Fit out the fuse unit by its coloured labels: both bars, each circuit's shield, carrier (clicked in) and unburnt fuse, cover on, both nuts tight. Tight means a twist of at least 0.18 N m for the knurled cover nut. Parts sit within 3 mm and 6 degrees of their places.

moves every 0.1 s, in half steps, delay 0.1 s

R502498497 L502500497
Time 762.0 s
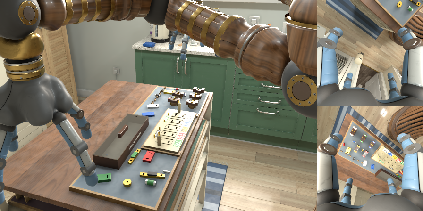C528 R539591555500600500452500412195t500390679i609500679m500609679r391500679e640532579 L447588361500600500548500588195t500610679i610500679m500390679r390500679e503527447

B502505500
B506517500
B511529500
B513532500
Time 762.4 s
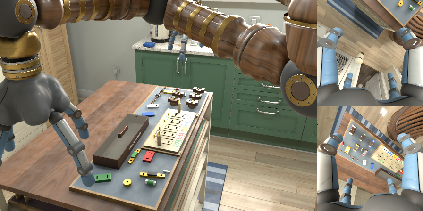C528 R537591553500600499452499412195t500390679i609500679m500609679r391500679e638532577 L444587359499600499548501588195t500610679i610500679m500390679r390500679e501527445

B510525500
hold
hold
hold
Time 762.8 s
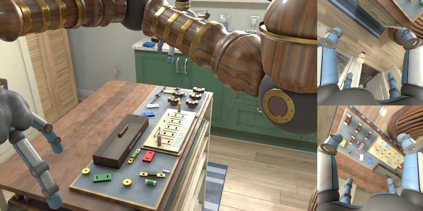C528 R526591544501600501452501412195t500390679i609500679m500609679r391500679e629532569 L434590350501600500548499588195t500610679i610500679m500390679r390500679e492527438

hold
hold
hold
hold
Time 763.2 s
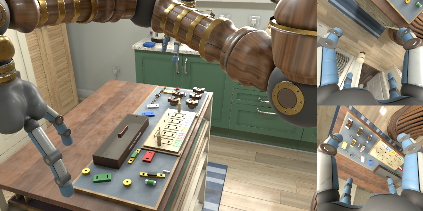C528 R530591547500600499452499412195t500390679i609500679m500609679r391500679e631532570 L437588354500600499548501588195t500610679i610500679m500390679r390500679e494527439

hold
hold
hold
R503498499
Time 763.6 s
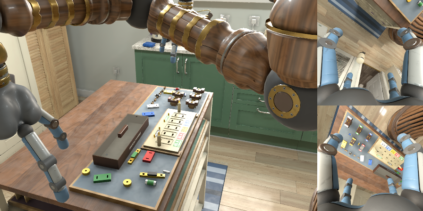C528 R529591546500600500452500412195t500390679i609500679m500609679r391500679e630532570 L436588352500600500548500588195t500610679i610500679m500390679r390500679e493527438

R498490496e490494501 L498494495e497496498
R497480494e490482501 L497484494e497486498
R499468493e493472501 L498472495e500474500
R503460495e495466502 L502462497e502468501
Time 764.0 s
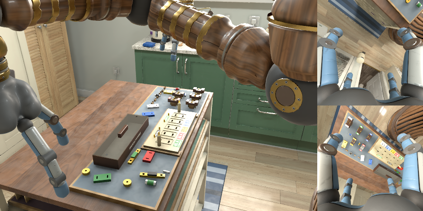C528 R529588546500600500452500412195t500390679i609500679m500609679r391500679e630530570 L436586352500600500548500588195t500610679i610500679m500390679r390500679e493526438

R504450498e493460501 L504450498e502460501
R503448499e493458501 L504448498e500458500
R501452498e493458501 L502454497e498460499
R500456496e493460501 L500458496e498462499
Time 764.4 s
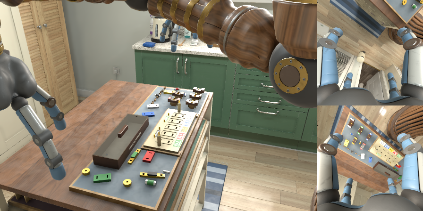C528 R529578546500600500452500412195t500390679i609500679m500609679r391500679e630521570 L437575352500600500548500588195t500610679i610500679m500390679r390500679e493517438

R500460496e493464501 L500462496e500464500
R500462496e493466501 L500464496e500468500
R502462497e493468501 L501464498e499470502
R502458497e492464502 L502460497e499464502
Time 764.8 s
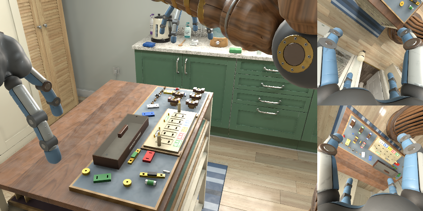C528 R529569546500600500452500412195t500390679i609500679m500609679r391500679e630512570 L436567352500600500548500588195t500610679i610500679m500390679r390500679e493508438

R502456497e493460501 L502458497e500460500
R500460496e493462501 L502462497e500464500
R500462496e493466501 L500464496e499468502
R499460497e492464502 L500462496e499466502
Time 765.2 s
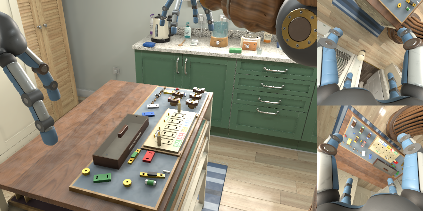C528 R529561546500600500452500412195t500390679i609500679m500609679r391500679e630503570 L437558352500600500548500588195t500610679i610500679m500390679r390500679e493499438

R501456498e493460501 L502458497e500462500
R502460497e493464501 L502462497e500464500
R503460495e493466501 L502462497e500466500
R502462497e493466501 L502464497e499468502
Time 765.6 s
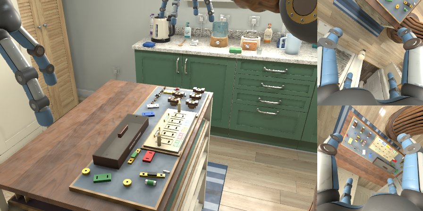C528 R529552546500600500452500412195t500390679i609500679m500609679r391500679e630495570 L436550352500600500548500588195t500610679i610500679m500390679r390500679e493491438

R502460497e493464501 L500462496e499466502
R500460496e492464502 L500462496e500464500
R500464496e492466502 L500466496e499466502
R500474496e492472502 L502476497e499474502
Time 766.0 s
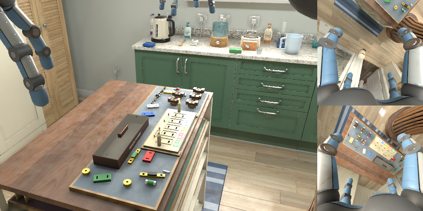C528 R529544546500600500452500412195t500390679i609500679m500609679r391500679e630487570 L436542352500600500548500588195t500610679i610500679m500390679r390500679e493482438

R502486497e493484501 L502488497e499488502
R502496497
hold
hold
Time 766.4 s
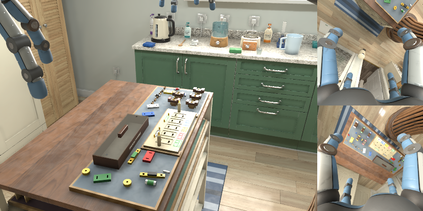C528 R529542546500600500452500412195t500390679i609500679m500609679r391500679e630483570 L437540352500600500548500588195t500610679i610500679m500390679r390500679e493479438

hold
R501496494 L501498494
R496490482t500506500i494500500m500494500r506500500 L495498484
R493486464500502500500t500512500i489500500m500489500r511500500 L488500473
R483490433500506500500t500511500i489500500m500489500r511500500 L476500457
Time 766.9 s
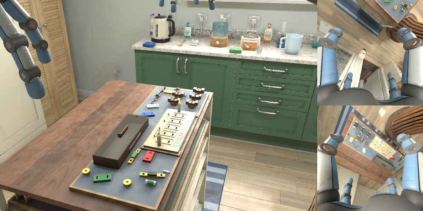C528 R528541544500600500452500412193t500394679i606500679m500606679r394500679e629482570 L436539351500600500548500588195t500610679i610500679m500390679r390500679e492479438

R474498405500508500500t500509500i489500500m500489500r511500500e439484498 L472500445e460496461
R467502387500508500500t500506500i489500500m500489500r511500500e422482495 L474500448
R467506380500508500500t500505500i489500500m500489500r511500500e413484492 L481500461
R470512379500508500500t500505500i489500500m500489500r511500500e403492489 L490498476
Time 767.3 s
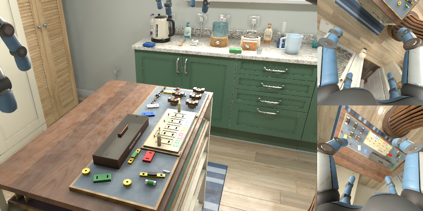C528 R522541524500600500446500416166t500406679i591500679m500591679r409500679e618479569 L430540341501600500548500588195t500610679i610500679m500390679r390500679e484478430

R470516382500508500500t500507500i489500500m500489500r511500500e399492484 L498498487
R470520382497508501500t500508500i489500500m500489500r511500500e395492478 L501498494
R470524382497510501500t500508500i489500500m500489500r511500500
R469532381497510501500t500508500i489500500m500489500r511500500 L502498497
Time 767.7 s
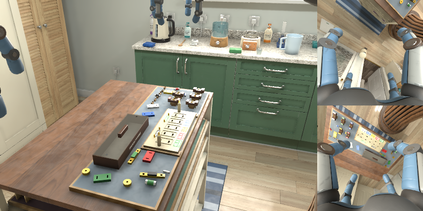C528 R515545498500600501441501419144t500414679i578500679m500578679r422500679e597475566 L429539339500600500548500588195t500610679i610500679m500390679r390500679e482477427

R468540383499508502500t500509500i489500500m500489500r511500500e388512462
R469546388499508502500t500509500i488500500m500488500r512500500e390514454
R472552392499508502500t500509500i488500500m500488500r512500500e393522449
R472562395497508501500t500509500i488500500m500488500r512500500e399532447
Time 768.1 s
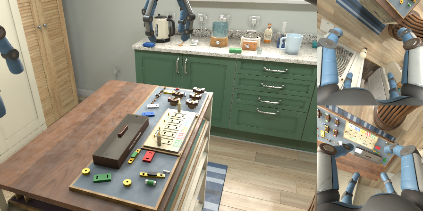C528 R507555474500600501435501424121t500425679i565500679m500565679r435500679e572476557 L428540339500600500548500588195t500610679i610500679m500390679r390500679e482477427

R474568400497510501500t500511500i487500500m500487500r513500500
R476578408499510502500t500512500i487500500m500487500r513500500
R478586416499508502500t500512500i487500500m500487500r513500500
R481594425499508502500t500513500i487500500m500487500r513500500e431562447
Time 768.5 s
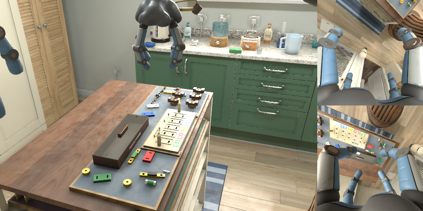C528 R501571453501600501430501429092t500438679i550500679m500550679r450500679e551484545 L428540339500600500548500588195t500610679i610500679m500390679r390500679e482477427

R483600433499508502500t500513500i487500500m500487500r513500500e440564448
R487606442499508502500t500513499i487500499m500487499r513500499e450566451
R488612452498510503500t500513499i486500499m500486499r514500499e462574458 Le498504499
R489616462498510503500t500513500i492500500m500492500r508500500e473578466
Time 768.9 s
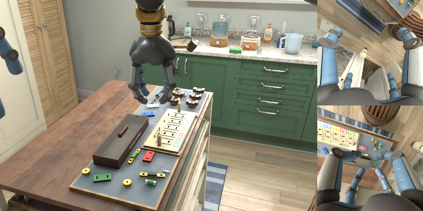C528 R497593438501600501425501433061t500454679i535500679m500535679r465500679e536497532 L428539338500600500548500588195t500610679i610500679m500390679r390500679e482477427

R494618469499510502500t500512500i495500500m500495500r505500500e479582468
R496616479499508502500t500511500i496500500m500496500r504500500e485578469
R497614485499508502500t500503499i493500498m500493498r507500498e492578473
R498600492499508502500t500512494i478500489m500477489r522500489e499568481
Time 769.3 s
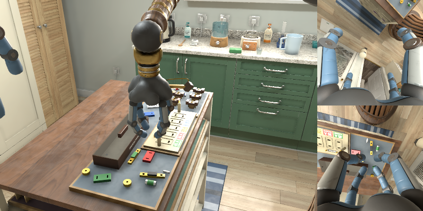C528 R495619432501600500421501439039t500469679i528500679m500528679r472500679e530513524 L428540338500600500548500588195t500610679i610500679m500390679r390500679e482477427

R501580498499506502500t500504500i499500500m500499500r501500500e504554489
R502558501t500508497i491500495m500491495r509500495e505542491
R503542502501502503500t500515493i482500489m500483489r518500489e504532493
R502526501t500498502i508500503m500508503r492500503e502516497
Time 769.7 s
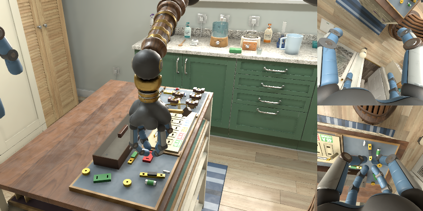C528 R495635430501600500419501442021t500477676i517500674m500517674r483500674e530525520 L428540338500600500548500588195t500610679i610500679m500390679r390500679e482477427

R502518501499502502500t500501500i500500501m500500501r500500501
R502510501t500490506i516501508m500515508r484501508
R503504502m500509504
hold
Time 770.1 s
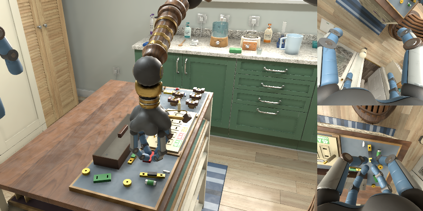C528 R495639430500600500418500443027t500475678i522500677m500522678r478500677e530528519 L428540338500600500548500588195t500610679i610500679m500390679r390500679e482477427

hold
hold
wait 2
R504498500 L507496499
hold
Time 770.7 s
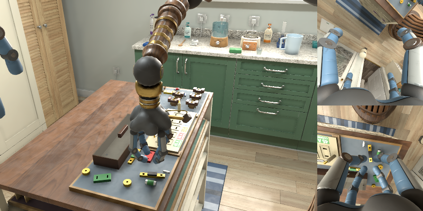C528 R495639431500600500418500443033t500473679i526500679m500526679r474500679e530528519 L428540338500600500548500588195t500610679i610500679m500390679r390500679e482477427

hold
R503498499
hold
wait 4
R503516502
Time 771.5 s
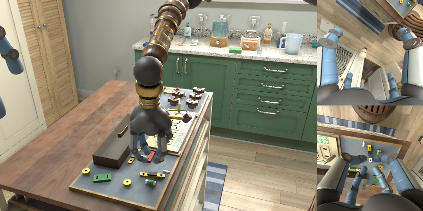C528 R495639430500600500418500443033t500473679i526500679m500526679r474500679e530528519 L429539338500600500548500588195t500610679i610500679m500390679r390500679e482477427

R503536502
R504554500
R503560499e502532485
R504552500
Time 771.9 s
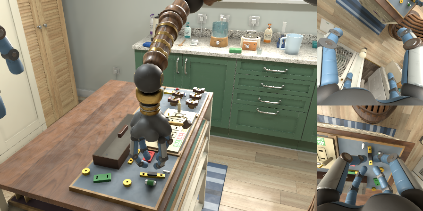C528 R495646430500600500418500443033t500473679i526500679m500526679r474500679e531533518 L429539338500600500548500588195t500610679i610500679m500390679r390500679e482477427

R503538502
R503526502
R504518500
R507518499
